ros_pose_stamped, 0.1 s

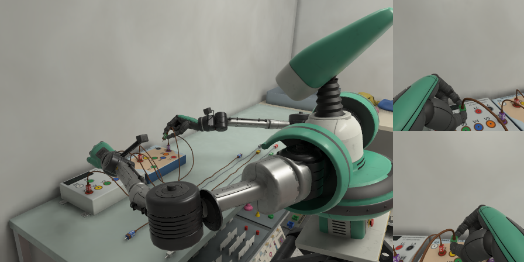R 687 -83 961, 44 68 -58, 88 -20 43, 2, tips 15 35 124, 16 58 126, 7 45 62, -10 43 56, -22 42 51. L 662 233 969, 44 -58 -69, -87 -9 -48, 1, tips 15 -35 124, 16 -58 125, 6 -45 63, -10 -43 56, -22 -41 51. Base. Camera -109 858 1419, 54 -77 -34, -82 -58 2
right_pose: {position: {x: 0.6870, y: -0.0826, z: 0.9606}, orientation: {x: -0.634, y: -0.623, z: -0.448, w: 0.100}}
right_gripper: {position: 0.0016}
right_thumb: {thumb_x: 0.0148, thumb_y: 0.0350, thumb_z: 0.1244}
right_index: {index_x: 0.0158, index_y: 0.0580, index_z: 0.1255}
right_middle: {middle_x: 0.0068, middle_y: 0.0453, middle_z: 0.0623}
right_ring: {ring_x: -0.0099, ring_y: 0.0432, ring_z: 0.0557}
right_little: {little_x: -0.0219, little_y: 0.0419, little_z: 0.0505}
left_pose: {position: {x: 0.6615, y: 0.2325, z: 0.9694}, orientation: {x: 0.624, y: -0.674, z: 0.393, w: 0.039}}
left_gripper: {position: 0.0013}
left_thumb: {thumb_x: 0.0150, thumb_y: -0.0351, thumb_z: 0.1241}
left_index: {index_x: 0.0159, index_y: -0.0579, index_z: 0.1255}
left_middle: {middle_x: 0.0063, middle_y: -0.0448, middle_z: 0.0632}
left_ring: {ring_x: -0.0099, ring_y: -0.0428, ring_z: 0.0558}
left_little: {little_x: -0.0216, little_y: -0.0414, little_z: 0.0513}
base: {forward: 0.0000, left: 0.0000, turn_left: 0.000}

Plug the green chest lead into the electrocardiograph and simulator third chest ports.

right_pose: {position: {x: 0.7208, y: -0.0717, z: 0.9454}, orientation: {x: -0.651, y: -0.620, z: -0.423, w: 0.111}}
right_gripper: {position: 0.0000}
right_thumb: {thumb_x: 0.0167, thumb_y: 0.0470, thumb_z: 0.1203}
right_index: {index_x: 0.0177, index_y: 0.0467, index_z: 0.1217}
right_ring: {ring_x: -0.0100, ring_y: 0.0435, ring_z: 0.0556}
right_little: {little_x: -0.0216, little_y: 0.0419, little_z: 0.0505}
left_pose: {position: {x: 0.6890, y: 0.2195, z: 0.9554}, orientation: {x: 0.639, y: -0.670, z: 0.372, w: 0.069}}
left_gripper: {position: 0.0000}
left_thumb: {thumb_x: 0.0161, thumb_y: -0.0465, thumb_z: 0.1204}
left_index: {index_x: 0.0178, index_y: -0.0459, index_z: 0.1214}
left_middle: {middle_x: 0.0063, middle_y: -0.0449, middle_z: 0.0631}
left_ring: {ring_x: -0.0100, ring_y: -0.0430, ring_z: 0.0556}
left_little: {little_x: -0.0212, little_y: -0.0414, little_z: 0.0513}
base: {forward: -0.0001, left: 0.0001, turn_left: 0.000}
